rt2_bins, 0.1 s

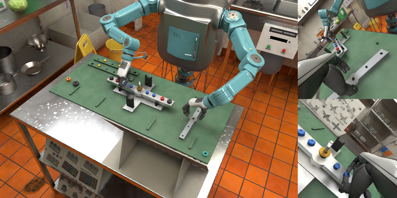R 547 -150 60, 0 0 -100, 100 0 0, 5, tips 17 32 107, 18 60 109, 7 45 62. L 557 263 48, 0 0 -100, 2 100 0, 50, tips 15 -14 125, 21 -79 126, 4 -79 126. Base. Camera 1410 473 978, -63 -34 -70, -49 87 1

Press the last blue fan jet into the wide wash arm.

0 128 128 128 128 128 128 240 128 127 129 128 130 128 128 128 128 128 128 128 128 128 128 121 128 128 128 128 128 128 128 128 128 128 128 128
